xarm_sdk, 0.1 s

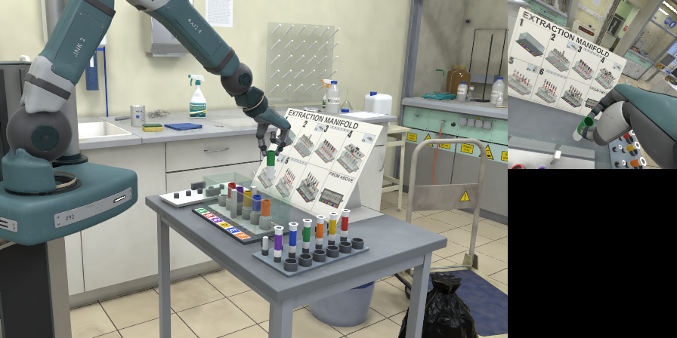R 321 509 196, -16 20 -97, 75 66 1, 8, tips 15 30 124, 15 62 125, 6 44 63. Base. Camera 827 -632 464, -43 87 -25, 89 45 3
arm.set_servo_cartesian([320.6, 508.6, 195.6, 179.6, -14.8, 131.6])
arm.set_gripper_position(68)
arm.move_thumb(14.8, 30.3, 123.7)
arm.move_index(15.4, 61.6, 125.0)
arm.move_middle(6.3, 44.4, 62.9)
base.move(0.0, 0.0, 0.0)

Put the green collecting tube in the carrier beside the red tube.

arm.set_servo_cartesian([264.9, 517.1, 193.5, 180.1, -14.9, 136.5])
arm.set_gripper_position(0)
arm.move_thumb(15.4, 40.4, 121.2)
arm.move_index(16.6, 52.2, 122.0)
arm.move_middle(6.2, 44.5, 62.9)
base.move(-0.1, 0.0, 0.0)
